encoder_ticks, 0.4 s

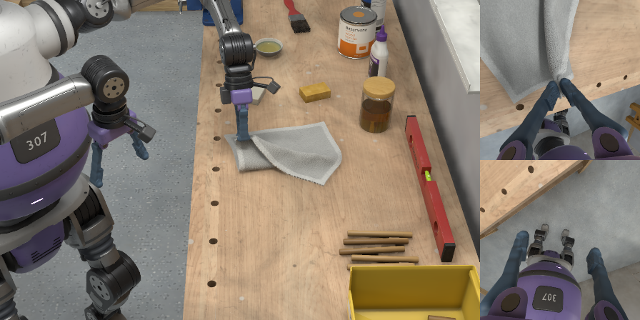R joints 104 7 -90 87 -76 93 -100, 444 30 224, 0 0 -100, 0 -100 0, 100. L joints 32 87 -41 119 85 -64 86, 420 400 78, 28 -19 -94, 77 -53 34, 3. Torso joints 273. Camera 1396 -564 1167, -54 53 -65, 71 71 -2
3234,2131,1027,3037,1184,3103,911,100,2414,3034,1582,3401,3011,1321,3029,3,273

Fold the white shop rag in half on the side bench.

3235,2131,1028,3037,1185,3104,911,100,2362,3240,1406,3447,3143,1694,2865,0,273
